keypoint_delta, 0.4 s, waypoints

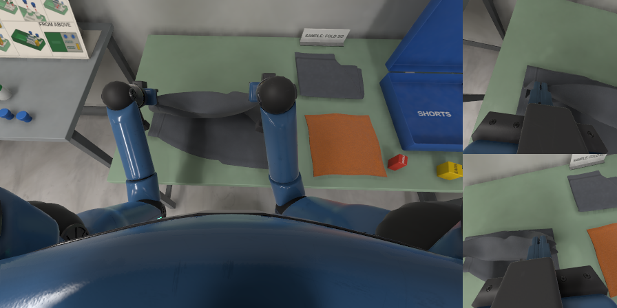R 95 499 438, 1 72 69, 100 0 -1, 3. L -279 590 487, 1 77 63, 100 0 -1, 3. Base. Head 0 66. Camera 739, 0 91 41, 100 0 0

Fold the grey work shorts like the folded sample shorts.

R499544440496501499505501499 L499529464495493509504493509 B500500500 E501499
